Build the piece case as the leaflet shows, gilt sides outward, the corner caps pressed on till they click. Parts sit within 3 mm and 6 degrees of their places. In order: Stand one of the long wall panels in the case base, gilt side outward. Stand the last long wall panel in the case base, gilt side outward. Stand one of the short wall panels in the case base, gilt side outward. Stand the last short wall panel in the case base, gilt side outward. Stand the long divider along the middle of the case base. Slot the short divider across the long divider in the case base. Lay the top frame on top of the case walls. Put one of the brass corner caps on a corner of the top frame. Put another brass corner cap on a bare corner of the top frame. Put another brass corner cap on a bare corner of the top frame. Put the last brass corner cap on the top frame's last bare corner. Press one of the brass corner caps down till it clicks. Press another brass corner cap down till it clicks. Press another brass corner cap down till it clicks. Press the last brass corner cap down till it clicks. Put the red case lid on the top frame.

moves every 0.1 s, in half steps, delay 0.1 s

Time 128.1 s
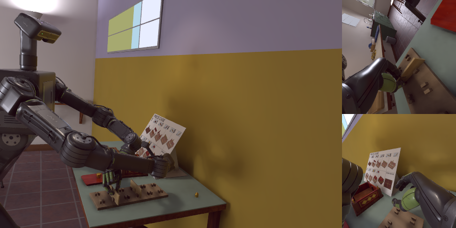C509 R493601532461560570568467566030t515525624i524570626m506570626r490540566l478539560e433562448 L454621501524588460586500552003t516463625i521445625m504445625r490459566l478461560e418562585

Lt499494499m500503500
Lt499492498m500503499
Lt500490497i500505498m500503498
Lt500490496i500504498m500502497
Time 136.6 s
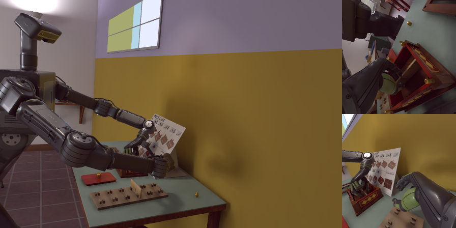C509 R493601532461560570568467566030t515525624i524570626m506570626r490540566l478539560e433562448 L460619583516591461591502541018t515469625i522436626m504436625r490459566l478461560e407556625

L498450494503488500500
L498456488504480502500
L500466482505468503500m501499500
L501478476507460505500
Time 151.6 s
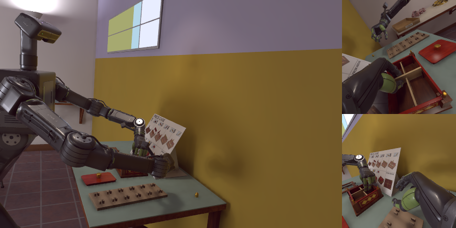C509 R493601532461560570568467566030t515525624i524570626m506570626r490540566l478539560e433562448 L462619589484595475457516589001t514460623i521445626m505444624r490459566l478461560e391560639

L499512498
L497508500
hold
L497500500t499500501i500499499m499502501
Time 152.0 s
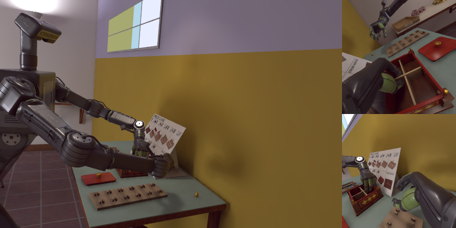C509 R493601532461560570568467566030t515525624i524570626m506570626r490540566l478539560e433562448 L463621589484596476457516589001t514460623i521445626m505444624r490459566l478461560e392562638

Lt499500502i500497500m499504501
Lt500498502i499497500m499506500
Lt500498501i499501499m500507499
Li500502499m500504499
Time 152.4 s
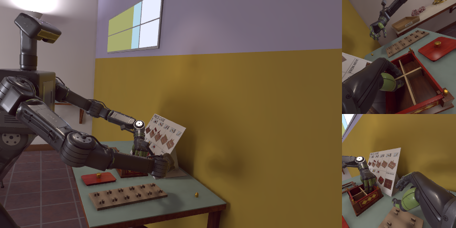C509 R493601532461560570568467566030t515525624i524570626m506570626r490540566l478539560e433562448 L463621589484596476457516589003t514462626i521442626m503446627r490459566l478461560e391562638

Lt500499499i501501500m501501499
Lt500501499i501498501m500498499
Lt500503499i500495500m500496499
Lt500505499i499494500m499494500
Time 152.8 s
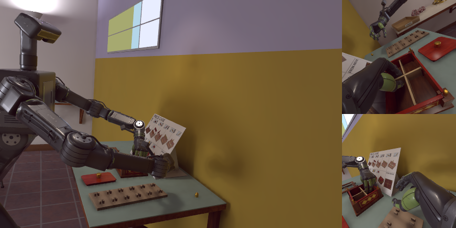C509 R493601532461560570568467566030t515525624i524570626m506570626r490540566l478539560e433562448 L463621589484596476457516589005t514463625i521442626m503444626r490459566l478461560e392562638

Lt501515499i500486500m500484500
Li501489500m502487500
Lt501509500i502493500
Lm502498500r500501501
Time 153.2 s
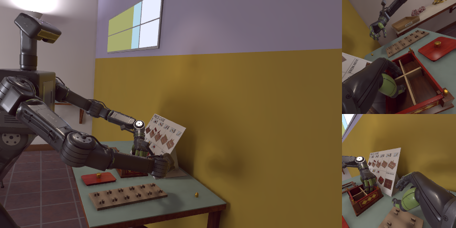C509 R493601532461560570568467566030t515525624i524570626m506570626r490540566l478539560e433562448 L463621589484596476457516589032t514477624i522429626m504430626r490459566l478461560e391562638

Li501500500m502499499
Li501500500
Lt500499500r499500500
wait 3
L497492500
L497482500
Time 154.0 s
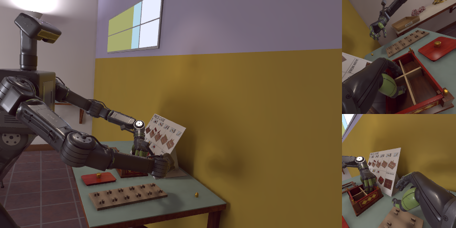C509 R493601532461560570568467566030t515525624i524570626m506570626r490540566l478539560e433562448 L463621589484596476457516589034t515478625i524429626m506428625r489460566l478461560e391562639

L497466500500498500500r501500500
L495454504500496500500
L492448512501488502500
L484452524503478500500e465468539
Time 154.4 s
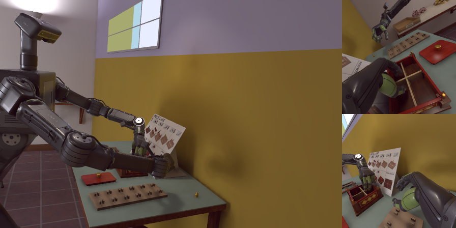C509 R493601532461560570568467566030t515525624i524570626m506570626r490540566l478539560e433562448 L462615589485596476455515588034t515478625i524429626m506428625r490460566l478461560e390559641

L474466540504466499500
L465478552506458501500
L459488560506452501500
L456492566506450501500
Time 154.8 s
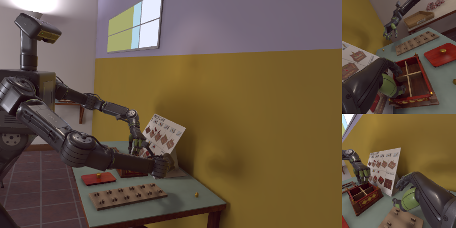C509 R493601532461560570568467566030t515525624i524570626m506570626r490540566l478539560e433562448 L458608598490597476436512576034t515478625i524429626m506428625r490460566l478461560e378552651

L454496570507448502500
L455496571507448502500
L455498571507448502500
L454500572505448503500
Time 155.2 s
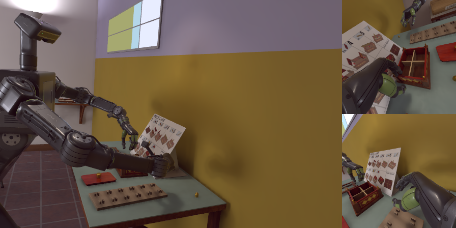C509 R493601533461560570568467566030t515525624i524570626m506570626r490540566l478539560e433562448 L450607611498598478414509550034t515478625i524429626m506428625r490460566l478461560e359544660

L454502572504448505500
L455502571505448506500
L457504570505448506500
L460506565504448505500
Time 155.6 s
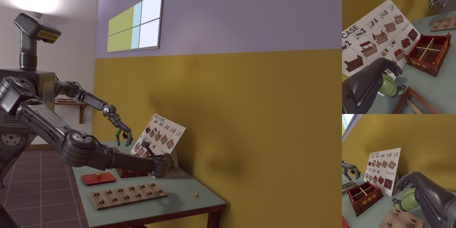C509 R493601533461560570568467566030t515525624i524570626m506570626r490540566l478539560e433562448 L439608630503598483400505508034t515478625i524429626m506428625r490460566l478461560e344537662

L465510558504450505500
L470514551504456505500
L475520536504466505500
L482524523501476504500
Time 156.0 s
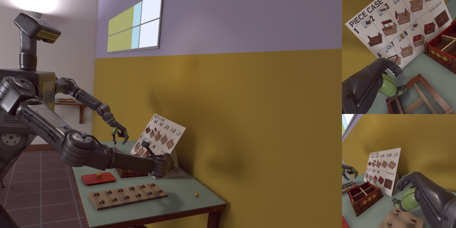C509 R493601533461560570568467566030t515525624i524570626m506570626r490540566l478539560e433562448 L431610644505599487404502472034t515478625i524429626m506428625r490460566l478461560e337533662

L492520509501488502500
L497514503
L499506498500500500500
hold
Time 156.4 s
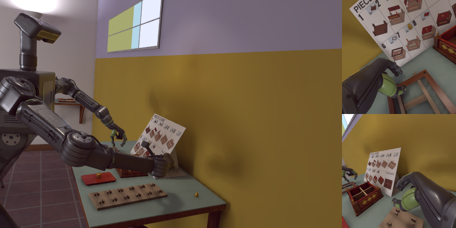C509 R493601533461560570568467566030t515525624i524570626m506570626r490540566l478539560e433562449 L429615647505599489408500462034t515478625i524429626m506428625r490460566l478461560e337533662

hold
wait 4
L499496496
hold
hold
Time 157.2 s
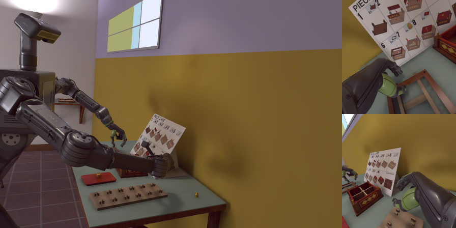C509 R493601533461560570568467566030t515525624i524570626m506570626r490540566l478539560e433562448 L429615647505599488408500462034t515478625i524429626m506428625r490460566l478461560e338534662

L499498498
L499502498
L499508498500498500500
L497518497
L497526497
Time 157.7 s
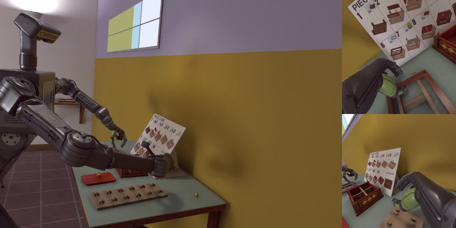C509 R493601533461560570568467566030t515525624i524570626m506570626r490540566l478539560e433562448 L429616647505599488408500461034t515478625i524429626m506428625r490460566l478461560e338534662

L499530498
L497530500
L497524497
L497514497
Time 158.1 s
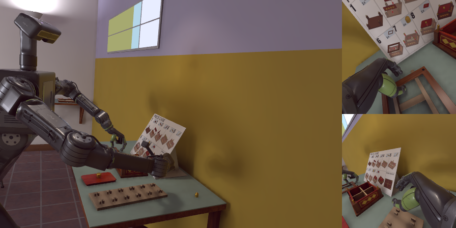C509 R493601533461560570568467566030t515525624i524570626m506570626r490540566l478539560e433562448 L429623647505599488408500461034t515478625i524429626m506428625r490460566l478461560e340537662

L499506498
hold
hold
hold
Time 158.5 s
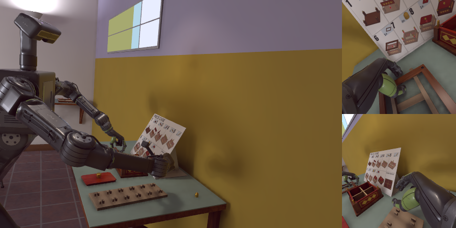C509 R493601533461560570568467566030t515525624i524570626m506570626r490540566l478539560e433562448 L429626647505599488408500461034t515478625i524429626m506428625r490460566l478461560e341538662

Lt501489500i498506501m497506502
hold
Lt501491500i498507500m498507501
Li499508499m500508499
hold
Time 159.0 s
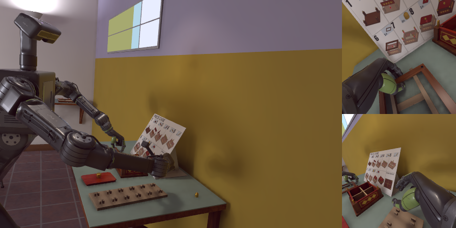C509 R493601533461560570568467566030t515525624i524570626m506570626r490540566l478539560e433562448 L429626647505599488408500461018t516468625i522435627m504434627r490460566l478461560e341538662

Lt500498499i500507498m500505498
Lt500495498i500508497m501506496
Lt500492497m501507496
Lt501489497i499507497m501507496
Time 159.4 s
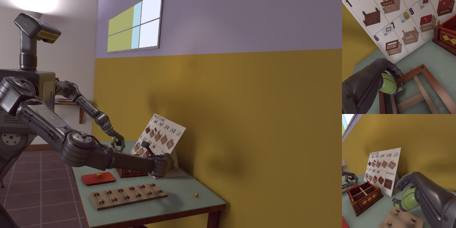C509 R493601533461560570568467566030t515525624i524570626m506570626r490540566l478539560e433562448 L429626647505599488408500461014t516469625i521440626m504440625r490460566l478461560e341538662

Lt501486496m500507497
Lt501483496m499506499
hold
hold
